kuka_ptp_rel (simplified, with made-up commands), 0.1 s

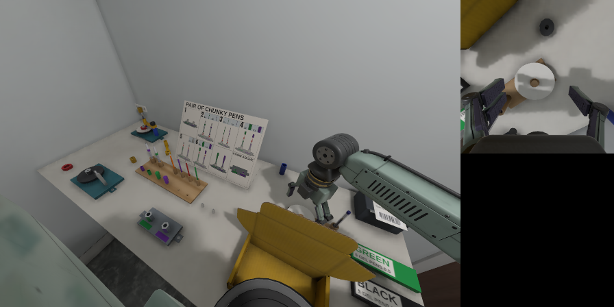R joints 72 101 -78 129 106 -93 -86, 585 -37 878, 0 0 -100, 59 81 0, 110. Torso joints 605. Base. Camera 231 41 1345, 67 37 -64, 48 -88 0

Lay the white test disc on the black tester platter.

PTP_REL {A1 0.07, A2 -0.43, A3 -0.73, A4 0.14, A5 -0.80, A6 0.30, A7 -0.08}
